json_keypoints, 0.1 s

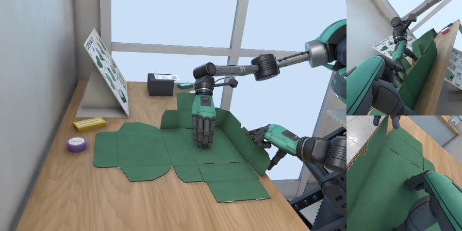R 558 56 15, 1 3 -100, -4 100 3, 96, tips 15 -13 122, 21 102 125, 4 105 125, -12 107 121, -28 104 103. L 420 181 56, 42 -46 -78, -53 58 -62, 69, tips 15 12 123, 16 -101 125, 6 -44 74, -10 -40 66, -21 -39 60. Base. Camera 687 891 454, -2 -91 -41, -100 -2 8
{"right": {"points": [557.0, 51.8, 134.5, 560.6, -2.0, 12.6, 555.6, 113.8, 16.5], "thumb": [15.1, -13.3, 122.4], "index": [21.3, 102.2, 125.4], "middle": [4.0, 105.2, 124.8], "ring": [-12.4, 106.8, 121.5], "little": [-27.9, 103.6, 102.7]}, "left": {"points": [369.4, 235.9, 149.8, 396.3, 206.8, 28.0, 443.2, 154.9, 83.6], "thumb": [15.0, 11.9, 123.0], "index": [15.5, -101.1, 125.2], "middle": [6.4, -43.7, 74.1], "ring": [-9.8, -40.1, 66.0], "little": [-21.0, -39.1, 59.8]}, "base": [0.0, 0.0, 0.000]}

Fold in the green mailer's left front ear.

{"right": {"points": [556.9, 56.0, 114.8, 558.9, -3.3, -4.6, 553.0, 112.6, -5.8], "thumb": [15.1, -10.8, 122.9], "index": [21.6, 106.0, 123.8], "middle": [5.5, 106.6, 126.9], "ring": [-12.4, 107.0, 121.4], "little": [-28.0, 104.6, 102.4]}, "left": {"points": [378.2, 241.2, 151.1, 404.6, 212.0, 29.2, 451.9, 160.0, 84.9], "thumb": [15.0, 11.7, 123.6], "index": [15.2, -104.9, 124.3], "middle": [6.6, -43.4, 73.9], "ring": [-10.1, -39.6, 66.3], "little": [-21.4, -38.9, 60.1]}, "base": [0.0, 0.1, 0.000]}
